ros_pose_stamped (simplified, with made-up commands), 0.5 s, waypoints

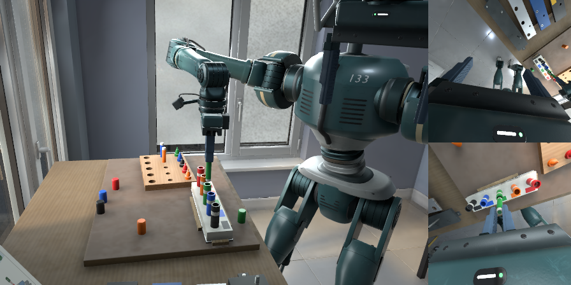R 383 -184 190, 1 0 -100, -66 -75 0, 13. L 508 226 423, 0 0 -100, 0 -100 0, 110. Base. Camera 950 371 509, -68 -65 -34, -70 71 4
right_pose: {position: {x: 0.3833, y: -0.1840, z: 0.1897}, orientation: {x: 0.936, y: -0.351, z: 0.003, w: 0.001}}
right_gripper: {position: 0.0126}
left_pose: {position: {x: 0.5078, y: 0.2256, z: 0.4235}, orientation: {x: 1.000, y: 0.000, z: 0.000, w: 0.000}}
left_gripper: {position: 0.1100}
base: {forward: 0.0000, left: 0.0000, turn_left: 0.000}

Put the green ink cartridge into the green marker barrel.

right_pose: {position: {x: 0.3845, y: -0.1845, z: 0.1567}, orientation: {x: 0.936, y: -0.351, z: 0.003, w: 0.001}}
right_gripper: {position: 0.0096}
left_pose: {position: {x: 0.5078, y: 0.2255, z: 0.4238}, orientation: {x: 1.000, y: 0.001, z: 0.000, w: 0.000}}
base: {forward: 0.0001, left: 0.0001, turn_left: 0.000}
